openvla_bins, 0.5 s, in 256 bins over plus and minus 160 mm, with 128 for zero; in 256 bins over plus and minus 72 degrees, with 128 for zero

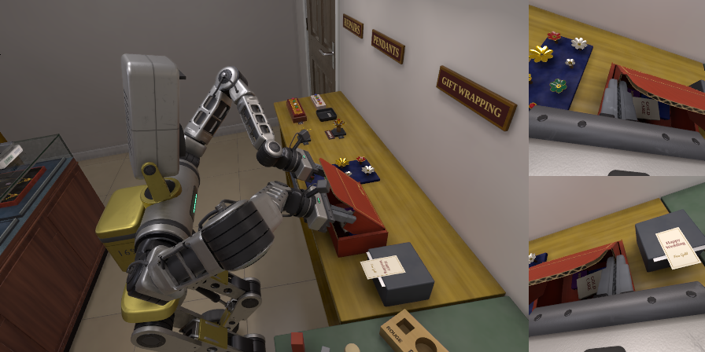R 220 107 788, 91 28 29, 6 63 -77, 2. L 202 -7 940, 90 27 34, 14 55 -82, 2. Base. Camera 728, -14 -79 -60

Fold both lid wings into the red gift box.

123 135 133 128 133 119 1 123 137 133 130 137 118 47 128 128 128
